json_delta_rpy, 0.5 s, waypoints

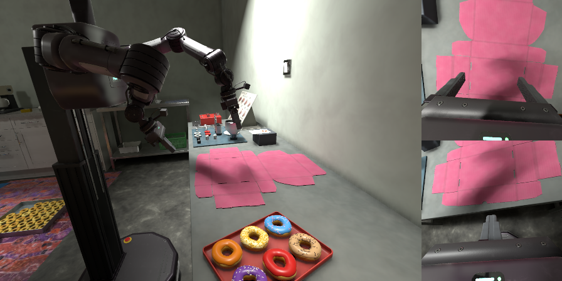R 324 -59 144, 55 18 -82, 6 -98 -18, 0. L 612 37 213, 24 0 -97, 0 -100 0, 110. Base. Camera 470 -850 431, 2 95 -31, 100 -4 -6

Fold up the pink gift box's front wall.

{"right": {"position": {"x": 0.4, "y": 1.9, "z": -119.1}, "rotation": {"roll": 0.0, "pitch": -0.1, "yaw": 0.0}}, "left": {"position": {"x": 2.6, "y": 0.3, "z": -130.6}}, "base": {"forward": -0.1, "left": -0.1, "turn_left": 0.0}}
